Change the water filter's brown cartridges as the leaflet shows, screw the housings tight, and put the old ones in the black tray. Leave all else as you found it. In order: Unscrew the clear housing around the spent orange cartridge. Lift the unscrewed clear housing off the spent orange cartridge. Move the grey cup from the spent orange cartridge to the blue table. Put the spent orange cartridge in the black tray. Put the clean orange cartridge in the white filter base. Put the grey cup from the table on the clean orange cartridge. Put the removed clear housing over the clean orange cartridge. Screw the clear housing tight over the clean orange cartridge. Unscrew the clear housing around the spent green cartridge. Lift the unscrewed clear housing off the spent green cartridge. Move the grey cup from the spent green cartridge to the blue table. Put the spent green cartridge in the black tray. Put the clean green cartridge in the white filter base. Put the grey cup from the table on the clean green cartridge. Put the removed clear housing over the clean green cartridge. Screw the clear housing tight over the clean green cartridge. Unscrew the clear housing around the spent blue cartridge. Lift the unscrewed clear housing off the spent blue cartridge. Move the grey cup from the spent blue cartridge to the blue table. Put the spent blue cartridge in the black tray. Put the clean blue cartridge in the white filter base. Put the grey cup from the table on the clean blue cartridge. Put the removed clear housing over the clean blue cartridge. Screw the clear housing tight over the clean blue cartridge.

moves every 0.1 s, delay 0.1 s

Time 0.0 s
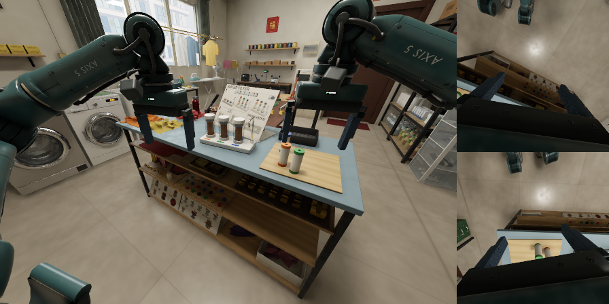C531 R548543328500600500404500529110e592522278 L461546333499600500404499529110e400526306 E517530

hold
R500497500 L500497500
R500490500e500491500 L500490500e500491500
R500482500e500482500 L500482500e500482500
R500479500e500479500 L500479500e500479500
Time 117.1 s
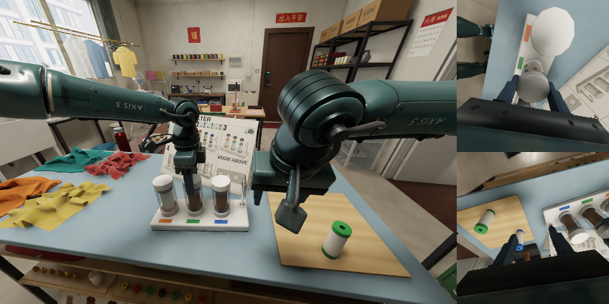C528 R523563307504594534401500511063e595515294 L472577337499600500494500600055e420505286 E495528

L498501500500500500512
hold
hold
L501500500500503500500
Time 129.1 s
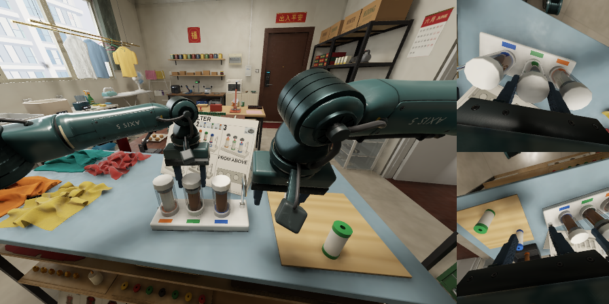C528 R523563307504594534401500511063e596515294 L472576337499600499400499495055e411529294 E495528

L500500500500462500500
L501500500500453500500
L501500500500449500500e502491498
L501500501499449500500
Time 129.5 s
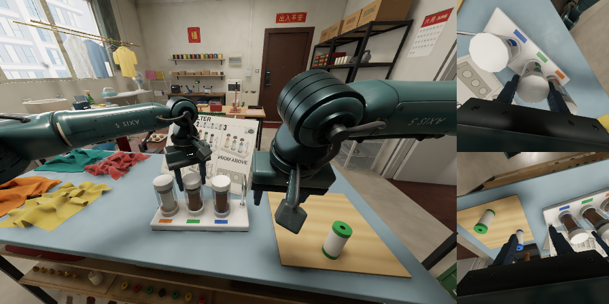C528 R523563307504594534401500511063e596515294 L472576337499600500417499444055e411527293 E495528

L501500501499449500500
L501500501499448500500
L501500501499448500500
L501500501499449500500e504490498
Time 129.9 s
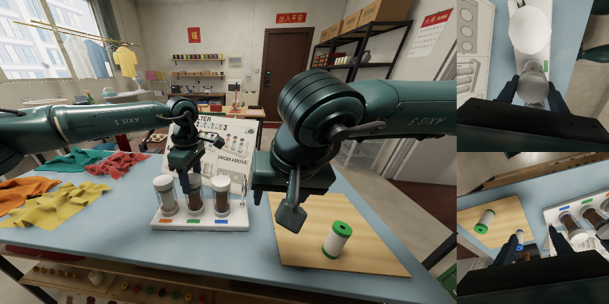C528 R523563307504594534401500511063e596515294 L472576337499600500482500402055e411524292 E495528

L501500501499448500500
L501500502499448499500
L501500502499448499500
L501500502499448499500
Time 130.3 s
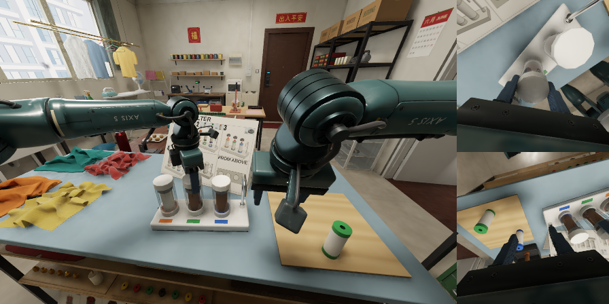C528 R523563307504594534401500511063e596515294 L472576337499600500564501423055e412519291 E495528

L501500502499448499500e504490497
L500501502499448499500
L500501502499448499500
L500501502499449499500
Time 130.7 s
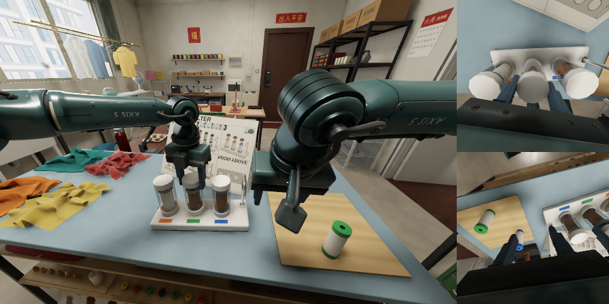C528 R523563307504594534401500511063e596515294 L471576337499600500598501482055e414516290 E495528

L500501502499448499500
L499501502500447499500e505489496
L499501502500447499500
L499501502500448499500
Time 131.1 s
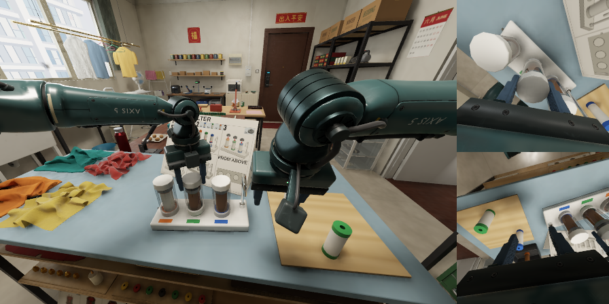C528 R523563307504594534401500511063e596515294 L472576337499600500582501557055e416512289 E495528

L499500502500448500500
L499500501500450500500
L498499501500460500500
L499498501500474500500
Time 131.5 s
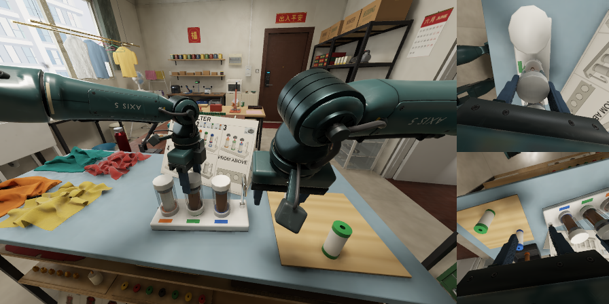C528 R523563307504594534401500511063e596515294 L472576337499600500519500598055e418507287 E495528

L499498501500488500500
hold
hold
L499492500501500501500
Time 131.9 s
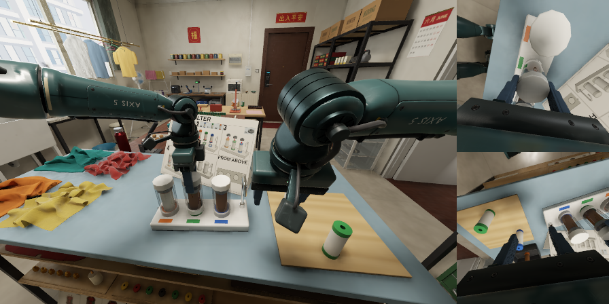C528 R523563307504594534401500511063e596515294 L471575337500600499495501600055e419506286 E495528

L499482500e504490494
L500469500
R499500501 L501459501
R491500504 L500453501
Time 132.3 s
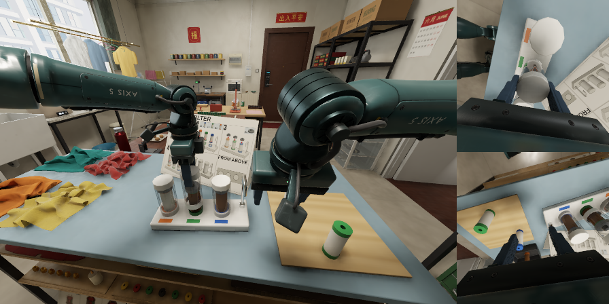C528 R523562307504594534401500511063e596515294 L471567337499600500495500600055e420502284 E495528

R482500507 L499452501
R471500512 L493456501
R462500516 L485464500
R457500519 L471476499
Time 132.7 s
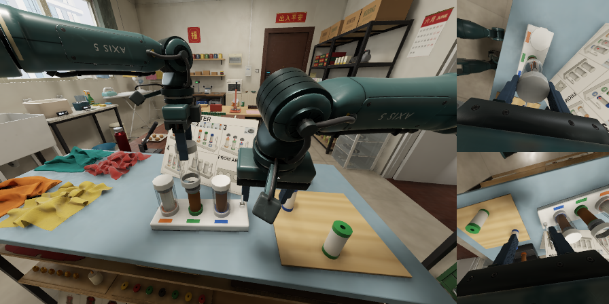C528 R516562310504594534401500511063e588514298 L470547337499600500495500600055e422497280 E495528

R456499520e457494512 L459488497
R456499519 L452495497
R456499519 L450496497
R457501519 L450496497
